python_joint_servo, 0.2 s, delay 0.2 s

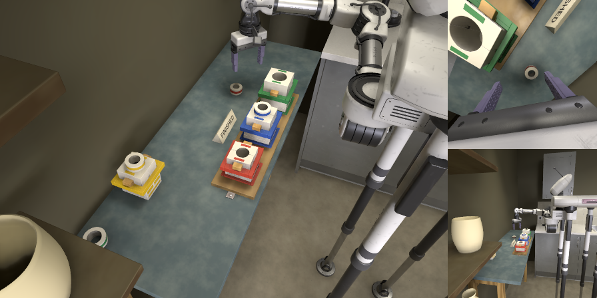R joints 86 105 -81 104 -73 95 -120, 644 -253 142, -1 1 -100, 64 77 0, 88. Torso joints 670. Base. Camera 312 718 830, 27 -61 -74, -92 -40 0
arm.servo_j([1.506, 1.824, -1.415, 1.821, -1.277, 1.657, -2.095])
arm.gripper.move(0.088)
torso.move(0.670)
base.move(0.000, 0.000, 0.000)

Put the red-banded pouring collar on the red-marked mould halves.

arm.servo_j([1.411, 1.761, -1.566, 1.752, -1.385, 1.532, -1.766])
